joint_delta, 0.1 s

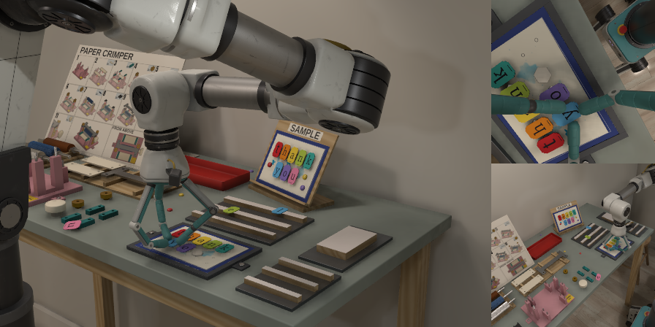R joints 62 33 -90 111 -119 87 148, 357 -44 -6, 2 -4 -100, -37 93 -5, 19, tips 0 -16 167, 12 7 166, -15 10 167. Torso joints 455. Base. Camera -517 -753 510, 81 51 -29, 53 -85 0

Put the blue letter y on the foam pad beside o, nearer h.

R499500499498498498499498t500501500i500500500m501499500 B500500500
